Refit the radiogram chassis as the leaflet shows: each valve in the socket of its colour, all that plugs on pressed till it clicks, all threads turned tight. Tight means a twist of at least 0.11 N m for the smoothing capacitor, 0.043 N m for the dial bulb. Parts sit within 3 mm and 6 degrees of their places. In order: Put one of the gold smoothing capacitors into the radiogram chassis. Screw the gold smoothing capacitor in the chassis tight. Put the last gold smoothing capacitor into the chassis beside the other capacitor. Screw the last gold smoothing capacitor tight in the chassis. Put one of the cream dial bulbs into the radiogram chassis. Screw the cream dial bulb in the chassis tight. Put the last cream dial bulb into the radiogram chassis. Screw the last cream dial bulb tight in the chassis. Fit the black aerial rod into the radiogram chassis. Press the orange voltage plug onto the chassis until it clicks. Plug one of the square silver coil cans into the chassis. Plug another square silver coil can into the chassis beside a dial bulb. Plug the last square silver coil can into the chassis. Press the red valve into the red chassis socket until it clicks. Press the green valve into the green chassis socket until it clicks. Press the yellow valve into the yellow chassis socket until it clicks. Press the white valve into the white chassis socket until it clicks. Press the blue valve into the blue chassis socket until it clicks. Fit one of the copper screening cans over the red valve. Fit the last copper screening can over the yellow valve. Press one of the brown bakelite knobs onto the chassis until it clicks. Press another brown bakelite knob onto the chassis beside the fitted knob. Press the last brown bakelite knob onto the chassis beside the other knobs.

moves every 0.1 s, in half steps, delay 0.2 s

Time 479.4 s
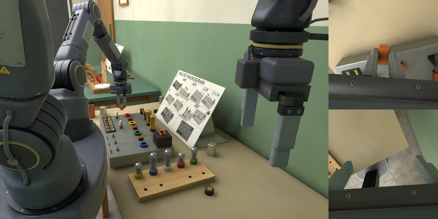C521 R540545328500600500500500400110e465468316 L450614553500600500600500500017e426497509

L570466388500488500500
L570466386498486500500
L570466384498486500500
L568468386500488500500
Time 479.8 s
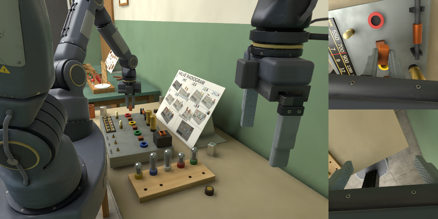C521 R540545328500600500500500400110e465468315 L465606530500600501600500509017e432485498

L570468386500488498500
L568470388498486498500
L570474386498486500500
L570486386500486500500e540496478
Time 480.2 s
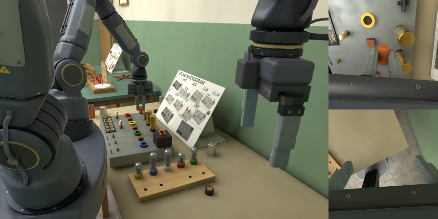C521 R540545328500600500500500400110e465468316 L480599506500600501598500518017e438477488

L570500386500488500500e554504480
L568512388498488500500e568512478
L562520400498488500500e574516474
L544532426500490498500e570520480
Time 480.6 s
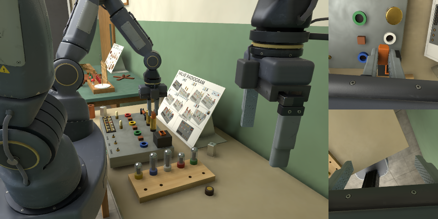C521 R540545328500600500500500400110e465468316 L493597485500600501597500526017e446476482

L524540460e556522490
L506530488e530516498
Le510508500
hold
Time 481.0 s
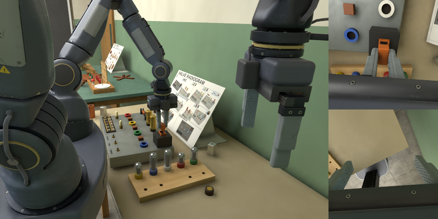C521 R540545328500600500500500400110e465468316 L503603469500600501595500532017e460480478

L498498500
hold
hold
hold
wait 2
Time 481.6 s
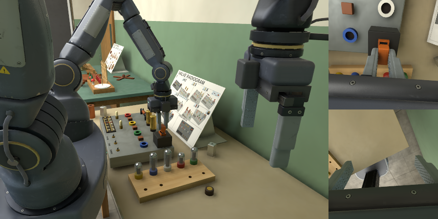C521 R540545328500600500500500400110e464468315 L503605469500600500595500532017e461481478

L498498502
hold
hold
L498500500
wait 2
L496500500
L496502500
L498506500
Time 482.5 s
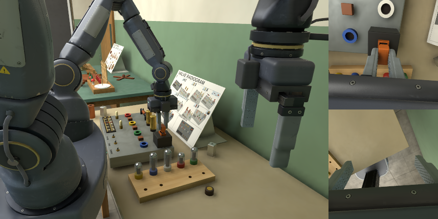C521 R540545328500600500500500400110e464468315 L503605469500600500595500532017e461481478

L498508498
L498508498
L498508500
L498508500
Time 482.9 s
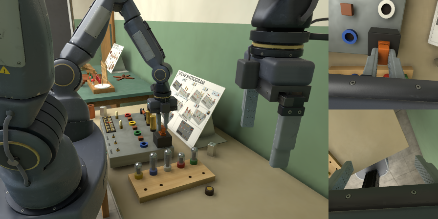C521 R540545328500600500500500400110e464468315 L503607469500600501595500532017e462481478

L498508500
L498508500
L498508500
L498498500
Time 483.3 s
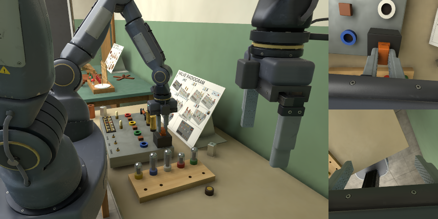C521 R540545328500600500500500400110e464468315 L503608469500600500595500532017e464482478

hold
L498500500
hold
hold
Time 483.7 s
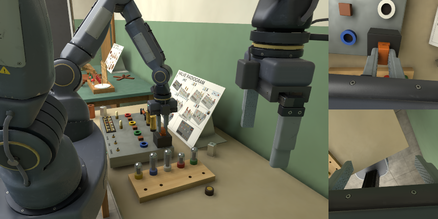C521 R540545328500600500500500400110e465468315 L503608469500600501595500532017e464482478

hold
L498504500
L498508500
L498512500
L498514500
L498516500
hold
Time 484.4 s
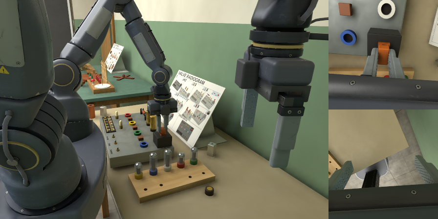C521 R540545328500600500500500400110e465468315 L503608469500600501595499532017e464482478

L498508500
L498504500
L498500500
L498496500
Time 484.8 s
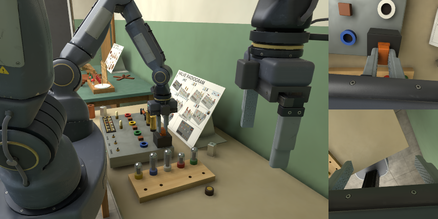C521 R540545328500600500500500400110e465468316 L503609469500600500595500532017e464482478

hold
hold
L498498500
hold
hold
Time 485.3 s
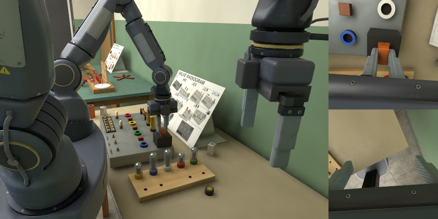C521 R540545328500600500500500400110e464468315 L503609469500600500595500532017e464482477

hold
L498498500500500500512
hold
hold
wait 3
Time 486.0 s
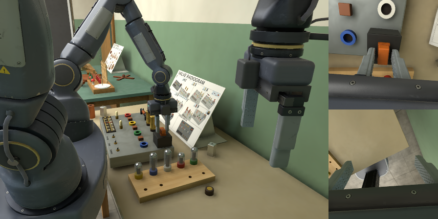C521 R540545328500600500500500400110e464468315 L503608469500600500595500532029e464482478

L500470500498504500500
L508444500498512500521
L530446498496542498500
L552472494494572500500
L564496494492588502500
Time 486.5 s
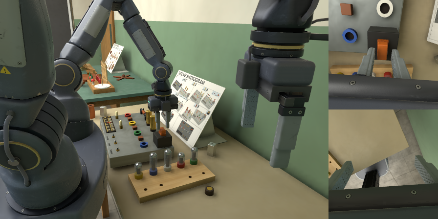C521 R540545328500600500500500400110e464468315 L504603469500600500596500529029e460480478

L568510496490592502500
L566518496490592502500e546562538
L562520496492592504500
L562522496492594504500
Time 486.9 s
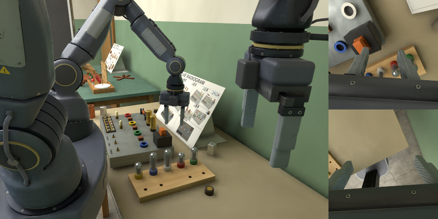C521 R540545328500600500500500400110e465468315 L517600468498600494596501470050e464486484

L564522496494594506500
L564522498496594508500
L564522500496592508500
L566522500498594508500
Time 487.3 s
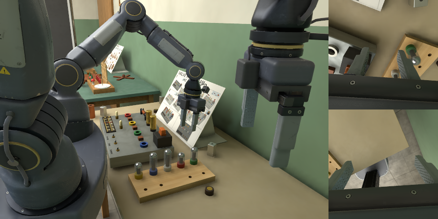C521 R540545328500600500500500400110e464468315 L529604468490599492563500422050e476501488

L564522500500592508500e558572470
L562522500502590508500
L560522504502584506500
L548514502502568504500
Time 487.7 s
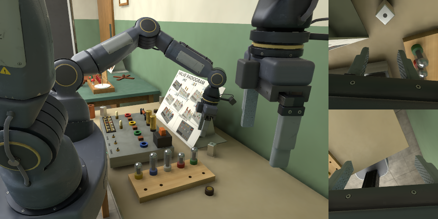C521 R540545328500600500500500400110e464468315 L544610468480598502491500400050e489516484

L534510502504548502500
L516504502504524502500
L504500500502510500500
hold
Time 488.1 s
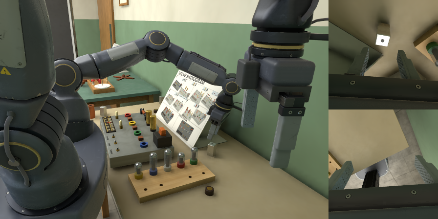C521 R540545328500600500500500400110e464468315 L555613468479597513445500416050e496525476

hold
L498528500498504500500
L496556502498508500500
L492568504500506500500
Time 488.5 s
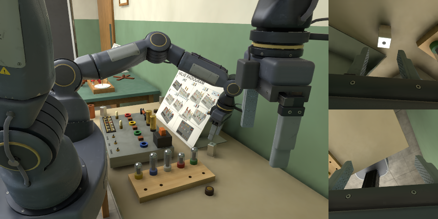C521 R540545328500600500500500400110e464468315 L556614468480597515441500419050e497525475

L494556504
L494534502
hold
hold
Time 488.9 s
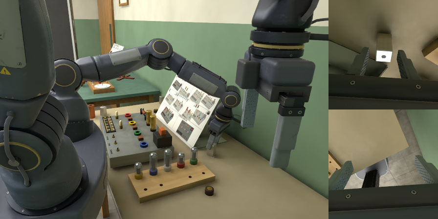C521 R540545328500600500500500400110e464468315 L555625469480597515438500421050e499532475

L498498500500500498468
hold
hold
L498498500
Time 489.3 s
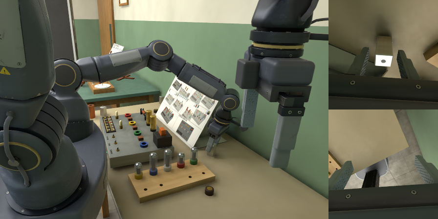C521 R540545328500600500500500400110e464468315 L555628469481597515438500421050e499533475

hold
hold
hold
hold
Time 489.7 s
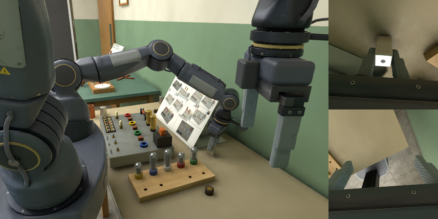C521 R540545328500600500500500400110e464468315 L555628469481597515438500421027e499533475

L488472502500496500500e492484512
L472444504500490500500e480458524
L440428508500478500500
L408428510500468500500
L388428514498460500500
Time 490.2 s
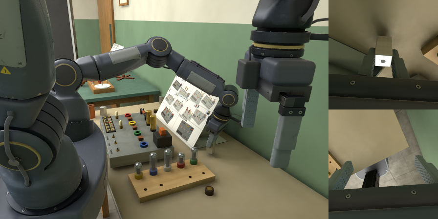C521 R540545328500600500500500400110e464468315 L552622469481597515441501419027e496528478

L382430514498456502500
L382434514498456502500
L382434514500456502500e408420530
L380436514500454502500
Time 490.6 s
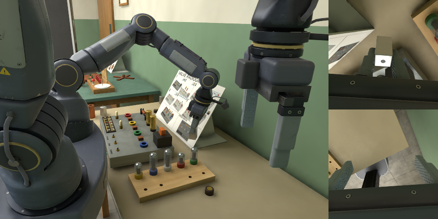C521 R540545328500600500500500400110e464468315 L531608472478597509464500407027e482508487

L380444512498454502500
L374476514498452502500
L376514514498452502500
L386546514500456502500
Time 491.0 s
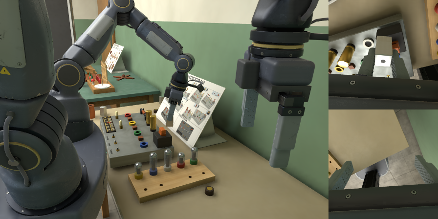C521 R540545328500600500500500400110e464468315 L507595474476597501496500400027e461491492

L402562512500464502500
L434564506500476500500
L466554502500488500500e510524522
L488530500500496500500e510520516
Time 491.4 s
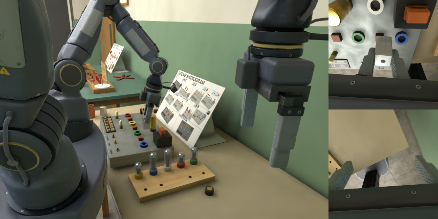C521 R540545328500600500500500400110e465468315 L483602477476597493527500404027e449485493

L496508500e504506506
hold
hold
hold
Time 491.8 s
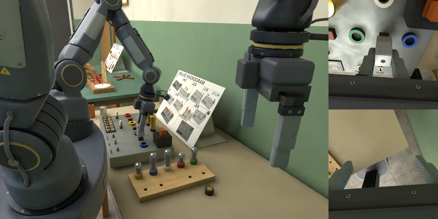C521 R540545328500600500500500400110e465468315 L479610478477597492532500405027e450489496

hold
L500500500
L500504500
L500508500
L500508500
L500504500
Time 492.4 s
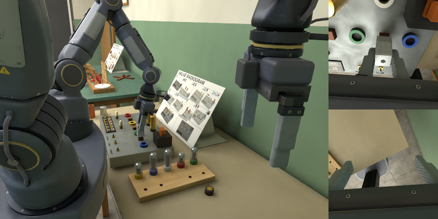C521 R540545328500600500500500400110e464468315 L479610478477597492532500405027e451489496

L500502500
L498500502
L496500502
L496500500
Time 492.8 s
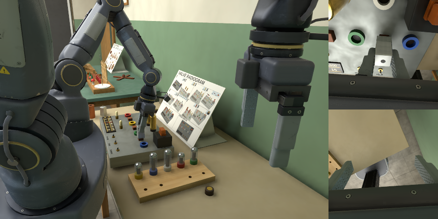C521 R540545328500600500500500400110e464468315 L480612478476597492532500405027e452490496

L496502496
hold
L500502496
L500498500
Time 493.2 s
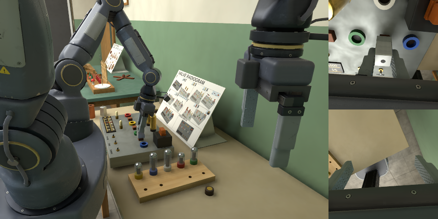C521 R540545328500600500500500400110e465468315 L479612478477597492532500405027e452490496

hold
L498498500
hold
hold
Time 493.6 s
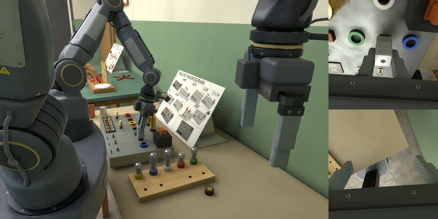C521 R540545328500600500500500400110e465468315 L479612478476597492532500405027e452490496

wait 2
L500500498
hold
L502500500
L502502500
L498502502
hold
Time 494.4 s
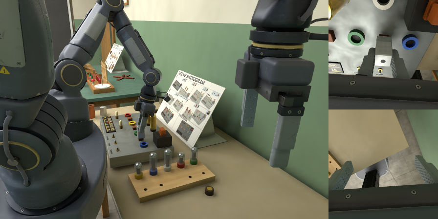C521 R540545328500600500500500400110e465468315 L480612478476597492532500405027e452490496

L494502500
L494502498
L496502496
L500502496
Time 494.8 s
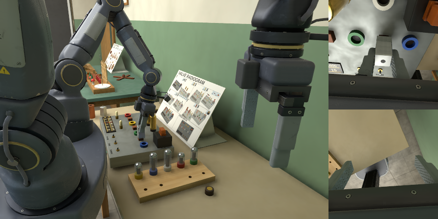C521 R540545328500600500500500400110e465468315 L480612478477597492532500405027e452490496

L500502500
hold
hold
hold
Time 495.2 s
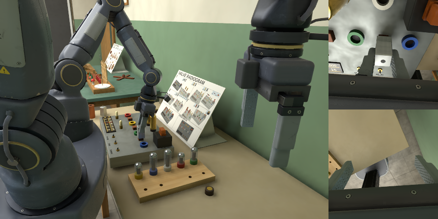C521 R540545328500600500500500400110e465468315 L480612477476597492532500405027e452490496

hold
L498504500
L498506500
L498510500
L498500500
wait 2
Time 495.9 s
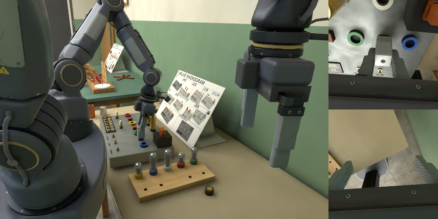C521 R540545328500600500500500400110e465468316 L480612477476597492532500405027e452490496

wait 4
L498498500
hold
hold
L500500500
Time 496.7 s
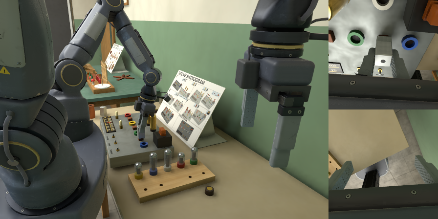C521 R540545328500600500500500400110e464468315 L480611478477597492532500405027e452490496

L500500502
L498500502
L494500500
L494500498
L496500496
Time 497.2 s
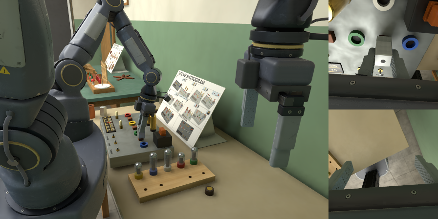C521 R540545328500600500500500400110e464468315 L480612478477597492532500405027e452490496

L500500494
L502500498
L504500500
hold
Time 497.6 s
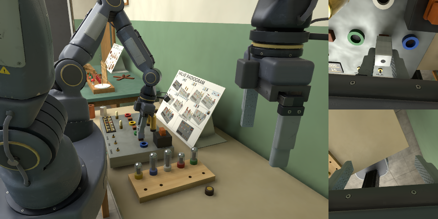C521 R540545328500600500500500400110e464468315 L479612477476597492532500405027e452490496

L500498500
hold
hold
L500502500
